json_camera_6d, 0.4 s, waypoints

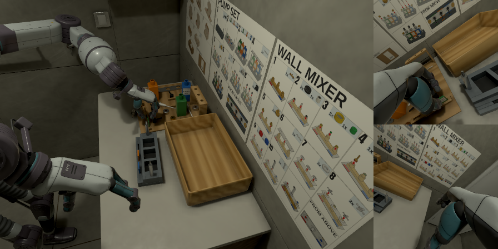R -195 178 533, -2 72 69, 99 -7 10, 119, tips 21 -14 152, 30 130 154, 6 130 154. L -189 -47 1124, -2 72 69, -96 17 -21, 19, tips 22 -38 153, 34 -78 154, 9 -78 155. Camera 1711, 2 -72 -69
{"right": {"position": [-0.195, 0.178, 0.533], "rotation": [-0.115, -0.688, 0.717, 0.993, -0.067, 0.095], "gripper": 0.119, "thumb": [0.021, -0.014, 0.152], "index": [0.030, 0.130, 0.154], "middle": [0.006, 0.130, 0.154]}, "left": {"position": [-0.189, -0.047, 1.124], "rotation": [0.273, 0.667, -0.693, -0.962, 0.172, -0.213], "gripper": 0.019, "thumb": [0.022, -0.038, 0.153], "index": [0.034, -0.078, 0.154], "middle": [0.009, -0.078, 0.155]}}

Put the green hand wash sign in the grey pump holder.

{"right": {"position": [-0.195, 0.178, 0.533], "rotation": [-0.115, -0.688, 0.717, 0.993, -0.067, 0.095], "gripper": 0.119, "thumb": [0.021, -0.014, 0.152], "index": [0.030, 0.130, 0.154], "middle": [0.006, 0.130, 0.155]}, "left": {"position": [-0.190, -0.027, 1.144], "rotation": [0.274, 0.667, -0.693, -0.962, 0.172, -0.214], "gripper": 0.019, "thumb": [0.022, -0.039, 0.154], "index": [0.034, -0.078, 0.154], "middle": [0.009, -0.077, 0.155]}}
